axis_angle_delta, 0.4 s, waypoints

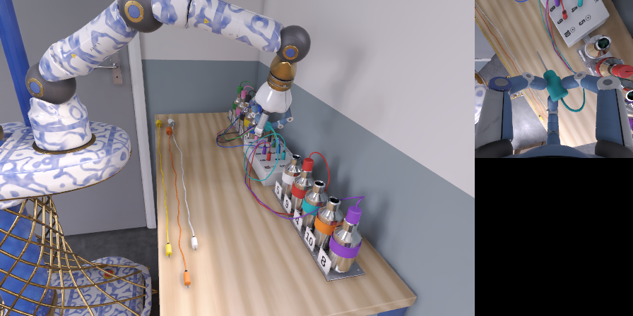R 597 -156 250, -2 40 -91, 40 -83 -38, 26, tips 0 -21 132, 20 10 132, -18 9 131. Base. Camera 319 -874 559, 25 85 -47, 97 -25 6

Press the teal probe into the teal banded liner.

position: 3.2 -5.4 0.6; rotation: -0.64 -0.45 0.62 24.4; gripper: 1.1; thumb: 0.0 0.5 -0.4; index: -1.1 -0.5 -0.6; middle: 0.9 -0.3 -0.5
base: 0.0 0.0 0.0
